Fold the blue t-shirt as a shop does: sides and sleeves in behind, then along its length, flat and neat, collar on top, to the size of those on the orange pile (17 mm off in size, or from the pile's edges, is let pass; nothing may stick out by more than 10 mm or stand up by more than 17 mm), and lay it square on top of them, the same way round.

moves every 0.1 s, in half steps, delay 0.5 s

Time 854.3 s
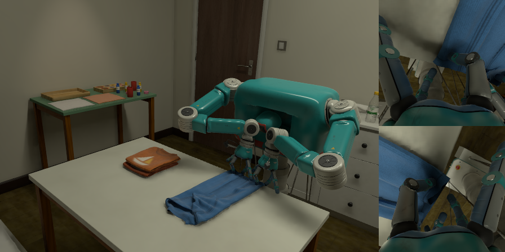C519 R559659558479597491589523539033t500477623i597500608m500524623r404500608e500606583 L580659535478597491411476462033t500523623i596500608m500477623r410500614e616611471

Rt500499501 Lt500500501
hold
R500500500500502500500t500505500m500494500 L499500502499502502500t500495500m500505500r494500495
Re497490497 L499500502499502504500
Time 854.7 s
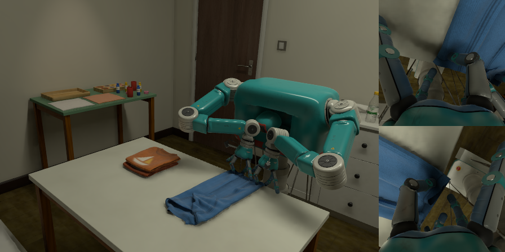C519 R559659558478597491589524539033t500477622i597500608m500524623r404500608e500606582 L580659535478597491411476462033t500523623i596500608m500477623r410500614e616611472

R498498499t500505500m500494500e498480493 L498498499499500504500t500494500m500505500
R496498499499500502500t500500499m500494500e496478493 L498498499499500504500t500495500m500505500r497500497
R496500499497500503500m500494500e500480492 L496498499t500494500m500505500
R496498499497500503500t500498500m500494500e500478492 L494498498501500498500t500494499m500505500
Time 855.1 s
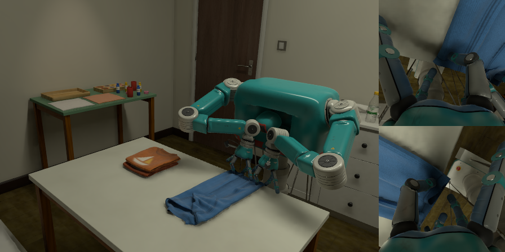C519 R559659558478597491589524538033t500477623i597500608m500524623r404500608e500606582 L580659535477597490411476462033t500523623i596500608m500477623r410500614e616611472

R494496498499500502500m500494500e498476493 L494496498503500490500t500494499m500505500
R494496498m500494500e492480498 L493494496507500481500t500494499m500501499
R492494498505500491500m500493499e485480510 L491494495511500476500t500494500
R492492498510500480500m500493499e469488531 L491494495511500474500t500495500
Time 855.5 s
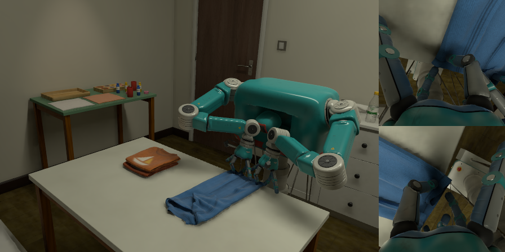C519 R558658558477597490589525538023t500481623i597500608m500518624r404500608e500602581 L579659535474596490412472462024t500519624i596500608m500482623r405500609e616611471

R493490496512500472500m500493499 L491492495511500476500t500494500
R492490498512500470500m500493502 L492492498510500478500t500494499
R494490498511500474500m500494502 L496492499507500481500t500494500m500501500
R496492499508500479500t500502500m500493500 L498490499506500487500t500494500
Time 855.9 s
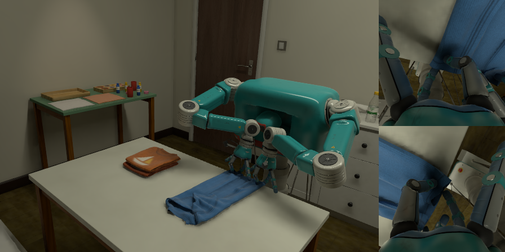C519 R557658557476597490589526538018t500479623i597500608m500511624r404500608e500597579 L578658534483598493409482462017t500513623i596500608m500482624r407500611e615609471

R500492500504500485500t500509496i498500501m500486489r502500501 L500492500504500493500t500495500
R502494501503500490500t500516492i496500504m500476481r504500504 L500494500t500497499m500502499
R500496500t500519490i495500504m500474478r505500504 Lt500492494i498500502m500513494r498500498
Ri495500504m500475480r505500504 Lt500486489i495500504m500523487r501500501
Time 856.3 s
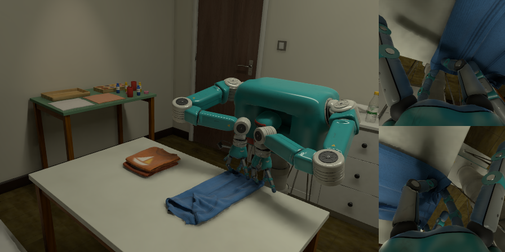C519 R555657557496600499592504539011t500479623i597500608m500504626r404500608e492596587 L576657533501600501408501461010t500506623i596500608m500483623r407500611e614607471

Ri495500504r505500504 Lt500483487m500526483r503500503
Ri495500504r505500504 Li495500504r505500504
Ri494500504r506500504 Li495500504r505500504
Ri494500504r506500504 Li495500504r505500503
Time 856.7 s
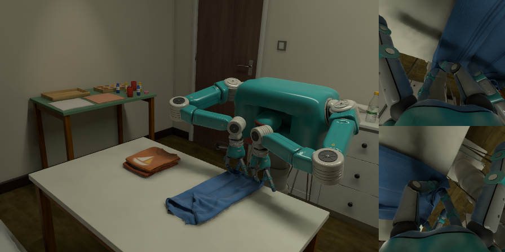C519 R555656556506600502592494539001t500483622i594500610m500498623r406500610e489596592 L576656533506600503408507461005t500501624i596500608m500484623r407500611e613606471

Ri494500504r506500504 Li494500504
Ri494500503r506500503 Li494500504r502500501
Li494500504r505500503
Li494500503r506500503
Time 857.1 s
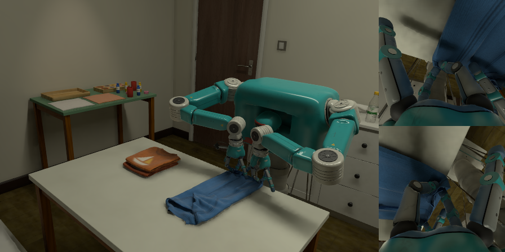C519 R555656556506600502592493539001t500484622i589500615m500498623r411500615e489596593 L576656533506600503408506461000t500501622i591500613m500487622r411500614e613606471

Ri496500502r504500502
Ri496500502r504500502 Lr504500502
Li496500502r504500502
Li496500502r504500502
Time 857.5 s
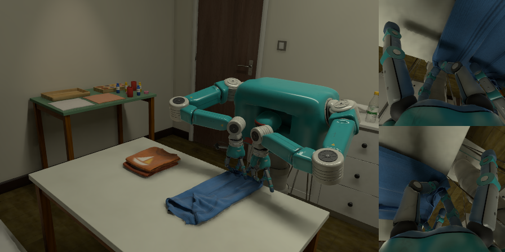C519 R555656556506600502592493539001t500484622i583500619m500498623r418500619e489596592 L576656533506600503408506461000t500501622i585500617m500487622r415500617e613606471

hold
hold
hold
hold
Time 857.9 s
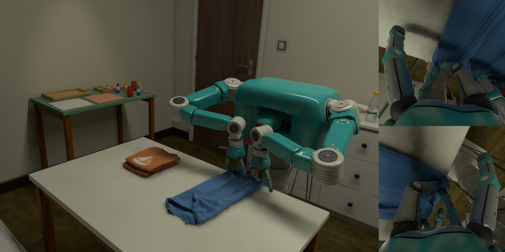C519 R555656556506600502592493539001t500484622i577500621m500498623r423500621e489596592 L576656533506600503408506461000t500501622i579500620m500487622r421500620e613606471

hold
hold
hold
hold
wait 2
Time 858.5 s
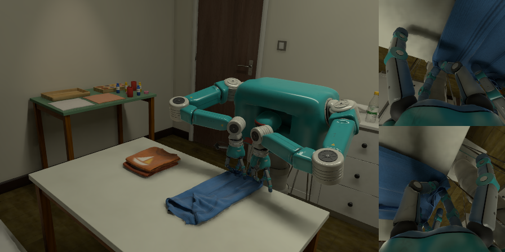C519 R555656556506600502592493539001t500484622i576500622m500498623r424500622e489596592 L576656533506600503408506461000t500501622i576500622m500487622r425500622e613606471

hold
hold
hold
hold
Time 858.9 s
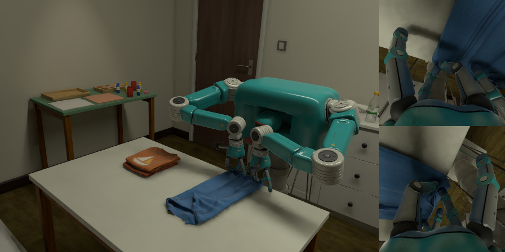C519 R555656556506600502592493539000t500484622i576500622m500498623r424500622e489596592 L576656533506600503408506461000t500501622i576500622m500487622r425500622e613606471

hold
hold
hold
hold
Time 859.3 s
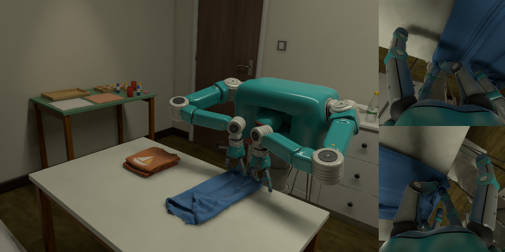C519 R555656556506600502592493539000t500484622i576500622m500498623r424500622e489596592 L576656533506600503408506461000t500501622i576500622m500487622r425500622e613606471

hold
hold
hold
hold
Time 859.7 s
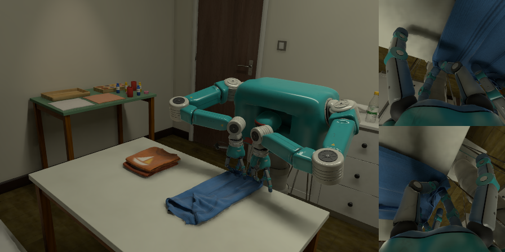C519 R555656556506600502592493539000t500484622i576500622m500498623r424500622e489596592 L576656533506600503408506461000t500501622i576500622m500487622r425500622e613606471

hold
hold
hold
hold
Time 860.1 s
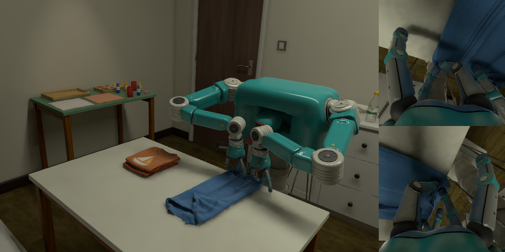C519 R555656556506600502592493539000t500484622i576500622m500498623r424500622e489596592 L576656533506600503408506461000t500501622i576500622m500487622r425500622e613606471

hold
hold
hold
hold
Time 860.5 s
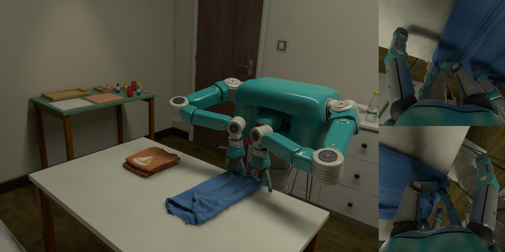C519 R555656556506600502592493539000t500484622i576500622m500498623r424500622e489596592 L576656533506600503408506461000t500501622i576500622m500487622r425500622e613606471

hold
hold
hold
R503492503 L502492501498500499500
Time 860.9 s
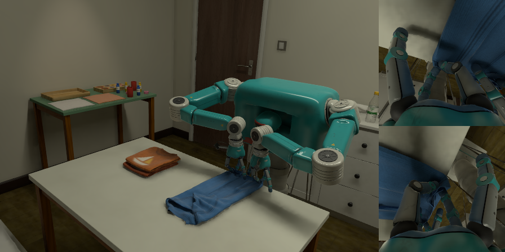C519 R555656556506600502592493539000t500484622i576500622m500498623r424500622e489596592 L576656533506600503408506461000t500501622i576500622m500487622r425500622e613606471

R503486503499500502500 L502486501498500501500
R503482503499500504500 L499484502
R505480505499500504500 L500482500497500503500
R507478506 L500480500
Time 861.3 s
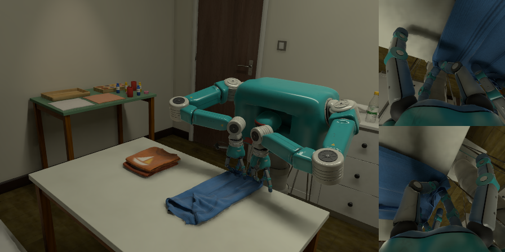C519 R555656556506600502592493539000t500484622i576500622m500498623r424500622e489596592 L576656533506600503408506461000t500501622i576500622m500487622r425500622e613606471

R507476506499500502500 L501478502499500502500
R507474506 L503474503499500502500
R507472506499500502500 L503470503
R509468507499500502500 L503468503499498502500
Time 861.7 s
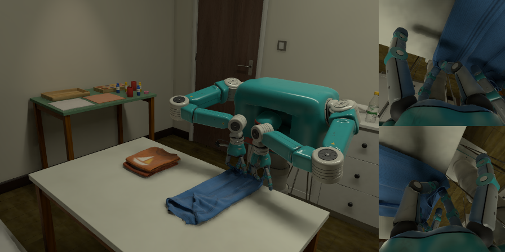C519 R556654557505600502592495539000t500484622i576500622m500498623r424500622e489595592 L576654533505600502408506461000t500501622i576500622m500487622r425500622e613605471

R508466508499500502500 L505466505
R508466508499500502500 L507466506499500502500e491466495
R508464508499500502500 L505464505e487448496
R509462507499500502500 L505462505498500501500e488456497
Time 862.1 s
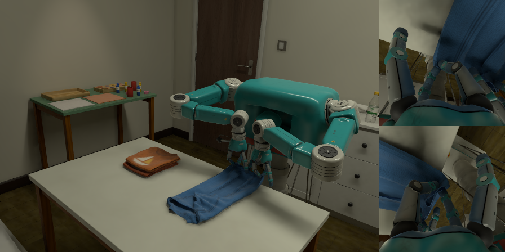C519 R557648558503600501592497539000t500484622i576500622m500498623r424500622e490592590 L577649533503600501408503461000t500501622i576500622m500487622r425500622e612603471

R507464504 L505464504
R507466504499500502500 L503464503499500502500
R505466505 L503466503
R503466503 L503466503
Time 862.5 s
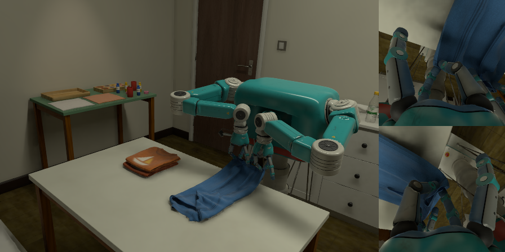C519 R558641560502600501592498539001t500484622i576500622m500498623r424500622e490588588 L577642534502600500408502461000t500501622i576500622m500487622r425500622e610598470

R503466503 L503466503
R503466503 L503466503e496462501
R503466503 L503466503e499448498
R503466503 L503466505e498458499
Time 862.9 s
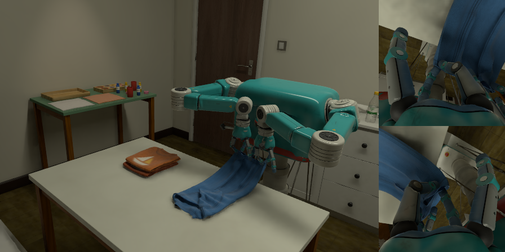C519 R560634561500600500592499539001t500484622i576500622m500498623r424500622e491583586 L578634535501600499408500461000t500501622i576500622m500487622r425500622e608590470

R504466501 L503466503e501470498
R504468501 L501466502e501478498
R504466501 L501466502
R501466502 L501468502
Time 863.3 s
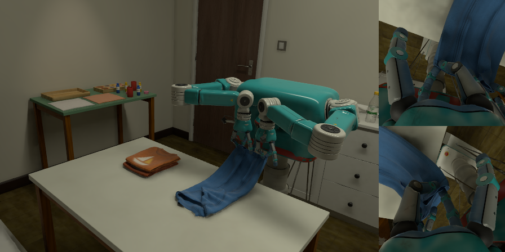C519 R560628561500600500592499539001t500484622i576500622m500498623r424500622e491578586 L578628535501600499408500461000t500501622i576500622m500487622r425500622e607584470

R502468501 L502468501
R502480501 L502478501
hold
hold
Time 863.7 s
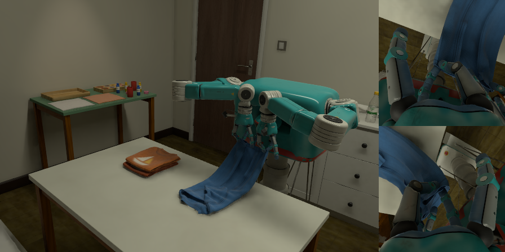C519 R561620561500600500592499540000t500484622i576500622m500498623r424500622e492573586 L579620536501600500408500461000t500501622i576500622m500487622r425500622e607576470

hold
hold
hold
hold
